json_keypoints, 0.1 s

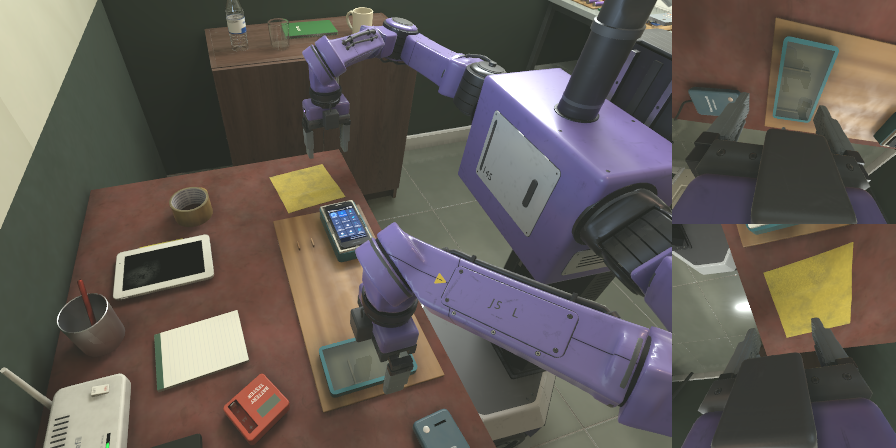R 412 -292 106, -2 0 -100, 100 8 -2, 75. L 444 227 89, -1 1 -100, 5 -100 -1, 94. Base. Camera 577 484 643, -17 -69 -71, -97 23 1
{"right": {"points": [414.0, -291.6, 226.1, 364.7, -295.5, 107.0, 458.9, -287.6, 105.3]}, "left": {"points": [444.6, 226.1, 209.0, 446.5, 170.0, 88.6, 440.8, 283.9, 89.4]}, "base": [0.0, 0.0, 0.000]}

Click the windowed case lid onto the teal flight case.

{"right": {"points": [414.2, -359.2, 226.4, 364.6, -363.9, 107.4, 458.9, -356.1, 105.5]}, "left": {"points": [451.3, 202.2, 183.7, 454.3, 145.5, 63.7, 448.0, 259.3, 63.8]}}
